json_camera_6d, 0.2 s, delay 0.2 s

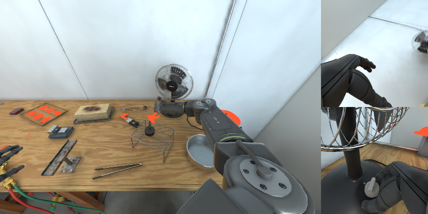R 76 27 855, -7 25 97, 99 -7 9, 29, tips 13 10 104, 12 68 106, 5 36 62, -8 34 55, -18 33 50. L -483 176 363, 13 -33 94, -32 88 35, 78, tips 13 6 104, 20 -85 105, 5 -84 106, -8 -34 55, -18 -33 50. Base. Head -36 38. Camera 1374, 0 -79 -61
{"right": {"position": [0.076, 0.027, 0.855], "rotation": [-0.086, -0.967, 0.240, 0.994, -0.065, 0.092], "gripper": 0.029, "thumb": [0.013, 0.010, 0.104], "index": [0.012, 0.068, 0.106], "middle": [0.005, 0.036, 0.062], "ring": [-0.008, 0.034, 0.055], "little": [-0.018, 0.033, 0.050]}, "left": {"position": [-0.483, 0.176, 0.363], "rotation": [0.938, 0.347, -0.010, -0.321, 0.879, 0.352], "gripper": 0.078, "thumb": [0.013, 0.006, 0.104], "index": [0.020, -0.085, 0.105], "middle": [0.005, -0.084, 0.106], "ring": [-0.008, -0.034, 0.055], "little": [-0.018, -0.033, 0.050]}, "base": [0.000, 0.000, 0.000], "head": [-0.620, 0.659]}

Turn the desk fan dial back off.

{"right": {"position": [0.076, 0.027, 0.855], "rotation": [-0.083, -0.967, 0.241, 0.994, -0.063, 0.088], "gripper": 0.025, "thumb": [0.013, 0.014, 0.104], "index": [0.012, 0.065, 0.105], "middle": [0.005, 0.036, 0.062], "ring": [-0.009, 0.034, 0.054], "little": [-0.018, 0.033, 0.050]}, "left": {"position": [-0.483, 0.176, 0.363], "rotation": [0.938, 0.347, -0.010, -0.322, 0.879, 0.352], "gripper": 0.078, "thumb": [0.013, 0.005, 0.104], "index": [0.020, -0.084, 0.105], "middle": [0.005, -0.084, 0.106], "ring": [-0.008, -0.034, 0.056], "little": [-0.017, -0.033, 0.050]}, "base": [0.000, 0.000, 0.000], "head": [-0.619, 0.659]}
